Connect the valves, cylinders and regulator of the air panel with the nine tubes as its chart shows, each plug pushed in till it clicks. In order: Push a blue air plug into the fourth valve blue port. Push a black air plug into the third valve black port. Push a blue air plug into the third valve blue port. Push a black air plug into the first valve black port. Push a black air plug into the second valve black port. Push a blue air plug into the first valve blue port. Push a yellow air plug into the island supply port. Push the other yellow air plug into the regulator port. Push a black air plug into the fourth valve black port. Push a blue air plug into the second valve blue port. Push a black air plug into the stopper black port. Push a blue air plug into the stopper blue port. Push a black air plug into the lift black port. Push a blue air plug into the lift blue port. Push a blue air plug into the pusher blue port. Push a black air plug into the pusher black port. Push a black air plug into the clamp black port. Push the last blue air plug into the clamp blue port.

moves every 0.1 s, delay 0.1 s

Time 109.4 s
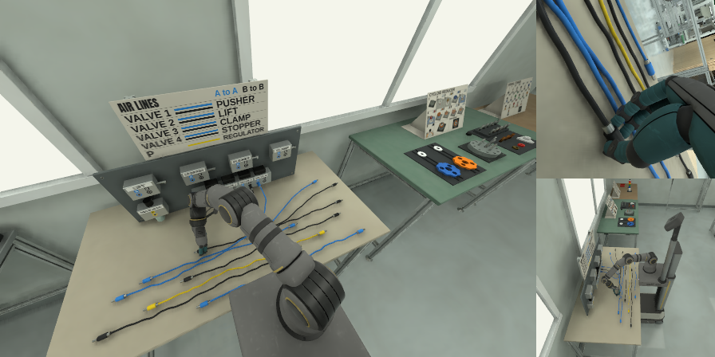C546 R429687325474594480538491408011t512526604i520551605m506549606e479600318

Rt502519493i498493497m499491495
R501499500t502520492i498492496m499490495
R501495500t502520492i499491496m500489495
R501489500t502519493i499490497
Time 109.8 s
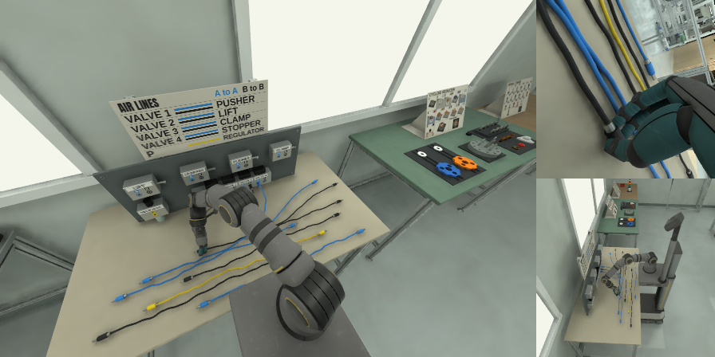C546 R429687324474594479538490408009t513528604i520551605m505549605e479599318

R501478500500502500500
R501468501501505500500i498491497e506472494
R502461503502511500500
R503458504504516499500
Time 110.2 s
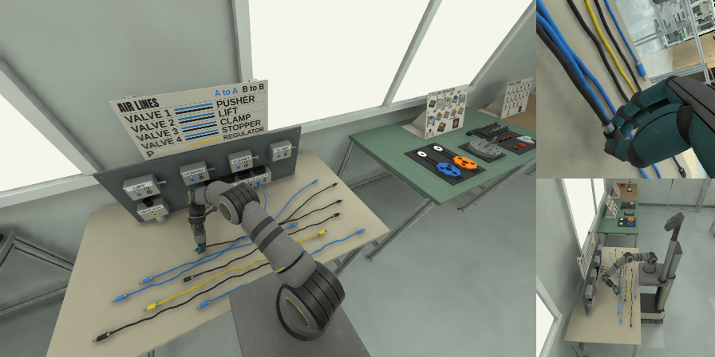C546 R429679325473595482534491406009t512528604i520550605m507549605e480592317

R504458505505521498500
R504459506506524498500
R504460507506526498500
R505462508506527498500
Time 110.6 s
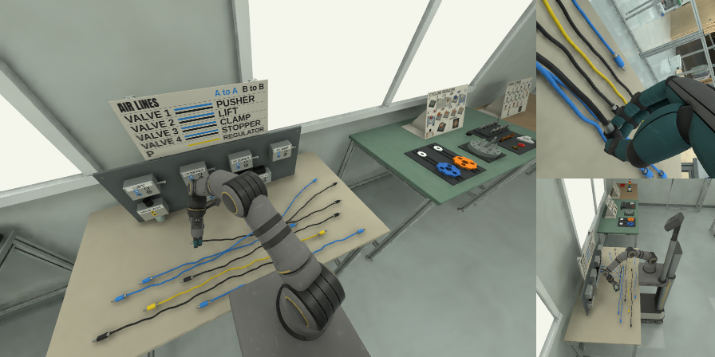C546 R430667327472596494512497401009t512528604i520550605m507549605e486579313

R507467512506527498500
R508474517506527498500
R511483524505527498500
R513491530506527498500
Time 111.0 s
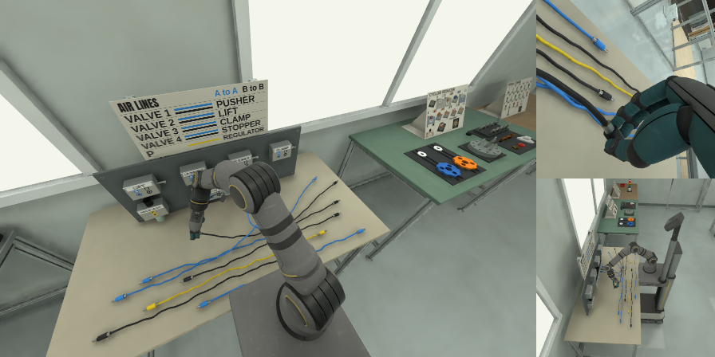C546 R432658332474596508483503401009t512528604i520550605m507549605e493569309

R515496534506527498500
R515499535506527498500
R515499536506527498500
R515500536506527498500e506493495
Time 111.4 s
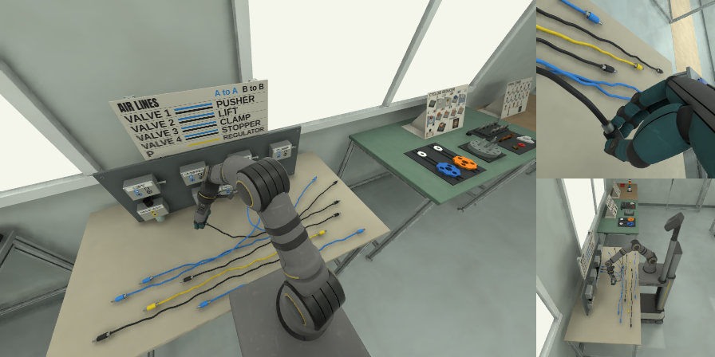C546 R436657342480596520456510411009t512528604i520550605m507549605e496566308

R515499536507527498500
R516499536507527498500
R515499536507527498500
R515500536506527498500
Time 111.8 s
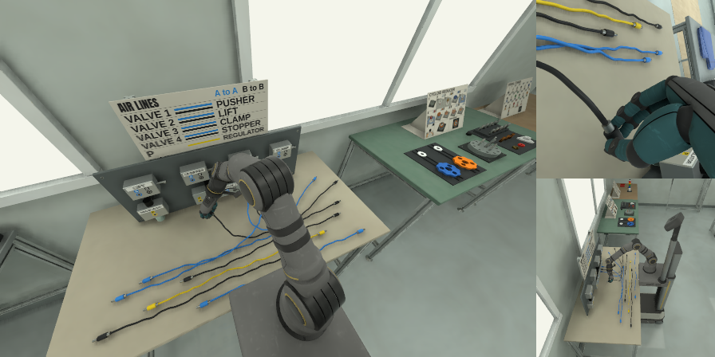C546 R441657355491594532431517430009t512528604i520550605m507549605e498564307

R514502535506527498500
R512505532506527498500
R508512527506524498500
R504519522506521498500
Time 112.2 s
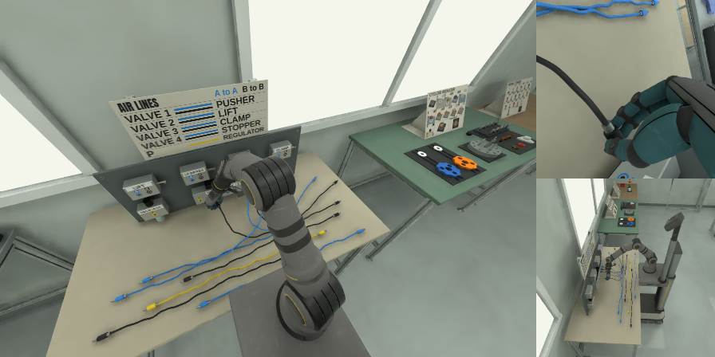C546 R445658364501592538416522450009t512528604i520550605m507549605e498564306

R498524521504515499500
R494524522
R493520520
R494515516
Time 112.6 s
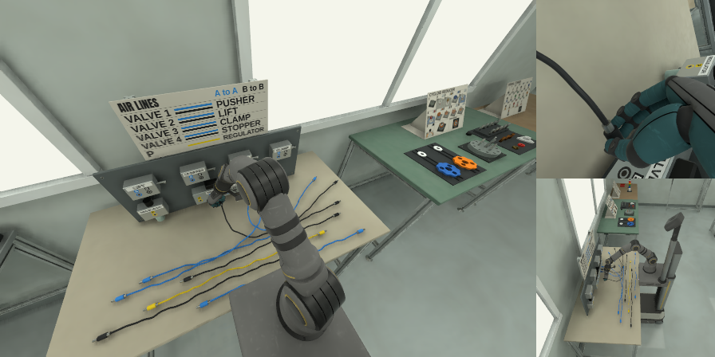C546 R444666371508591540411524462009t512528604i520550605m507549605e495569310

R497509510
hold
R500501502
hold
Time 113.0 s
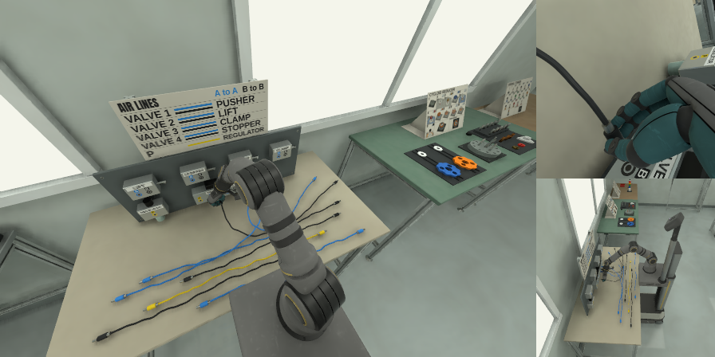C546 R443668373507591541411524462009t512528604i520550605m507549605e494571312

hold
R500501502
R499502504500499500500
R498504508499498499500
R497505511498497499500
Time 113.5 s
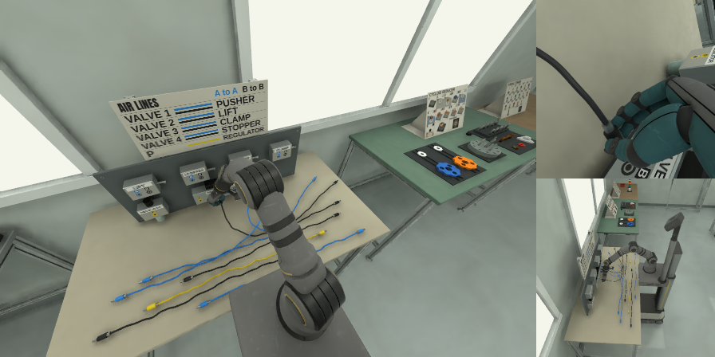C546 R443669373507591541411524461009t512528604i520550605m507549605e493572313

R496505512
R496504511
R497502510
R497500509
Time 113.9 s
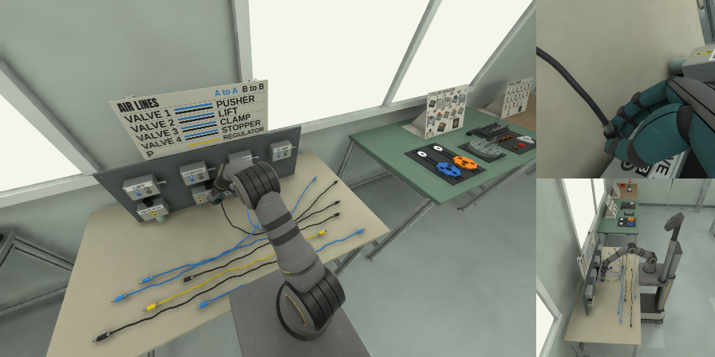C546 R441670377507592539412524459009t512528604i520550605m507549605e492576315

R498500508
R498499507
hold
hold
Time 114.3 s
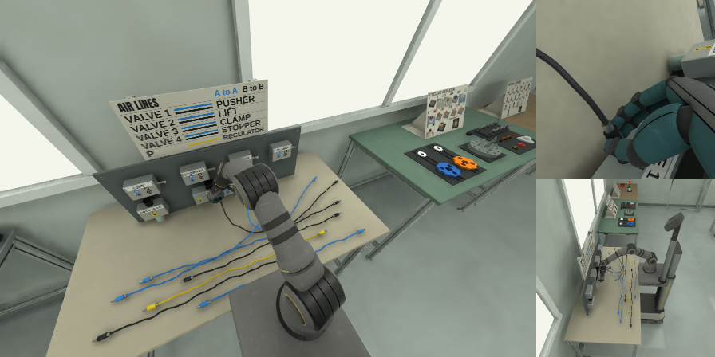C546 R441670379507592539412524459009t513528604i520550605m507549605e491578316

hold
hold
R500500504500499500500t503527488i498488495m497485493
R499500508500498500500t504529487i498487495m497485492
R499500511500497500500t504529486i498486494m499485493
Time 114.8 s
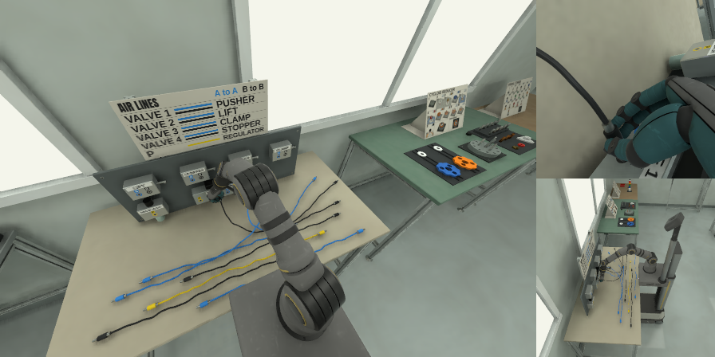C546 R440670379507592539412524459008t513528604i520550605m503548605e491578317

R499500514501497500500t503528486m502487494
R499500514500497500500t501529486m497484491
R499500514501497500500
R499500514
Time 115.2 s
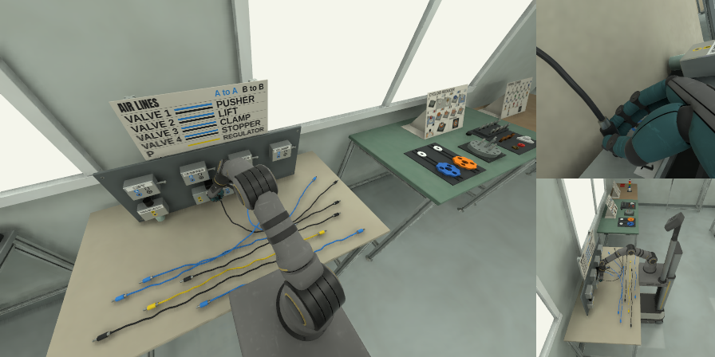C546 R440670382506592539414524455007t517529604i521550605m507548606e491581319

R499501511t498527486m498484491
R501501504501502500500
R500501500501504500500t500528486
R500501500
